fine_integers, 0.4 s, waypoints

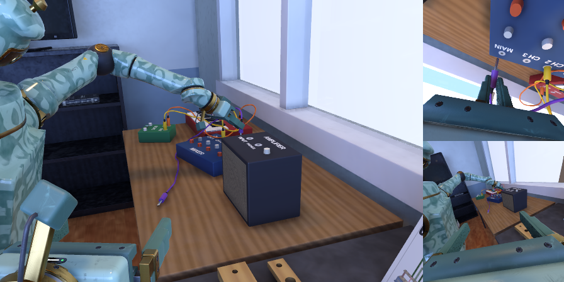R 323 -298 262, 37 92 -14, 93 -37 0, 110. L 733 421 140, 75 9 -65, -23 96 -13, 14. Base. Camera 350 -649 471, 24 92 -32, 96 -27 -5
32296,-29759,26187,-16029,-10856,-13976,11000,73257,42090,14042,-3394,22560,-289,1355,0,0,0

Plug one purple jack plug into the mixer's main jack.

32290,-29797,26175,-16023,-10858,-13983,11000,74452,42773,12909,-712,21431,473,0,-6,-15,1
